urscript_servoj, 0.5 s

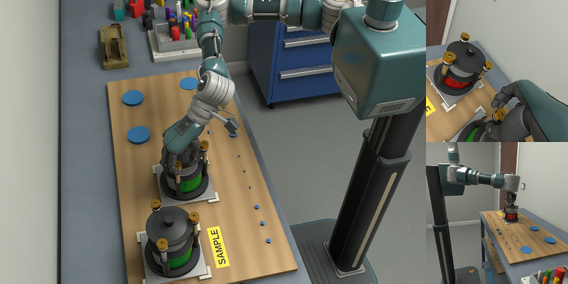R joints 83 30 -92 111 48 -71 68, 530 44 180, 1 0 -100, 94 33 1, 30, tips 16 26 125, 24 68 125, 7 73 126, -10 40 66, -21 39 60. Torso joints 790. Base. Camera 628 812 1088, -15 -67 -73, -97 22 0
servoj([1.4469, 0.5198, -1.5983, 1.9298, 0.8356, -1.2424, 1.1895])
rq_move(175)
set_thumb([0.016, 0.026, 0.125])
set_index([0.024, 0.068, 0.125])
set_middle([0.007, 0.073, 0.126])
set_ring([-0.010, 0.040, 0.066])
set_little([-0.021, 0.039, 0.060])
set_torso([0.790])
set_base([0.000, 0.000, 0.0000])

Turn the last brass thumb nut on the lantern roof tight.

servoj([1.4418, 0.5481, -1.5815, 1.8431, 0.8749, -1.1861, 1.0858])
rq_move(181)
set_thumb([0.015, 0.025, 0.125])
set_middle([0.006, 0.068, 0.125])
set_base([0.000, 0.000, -0.0023])
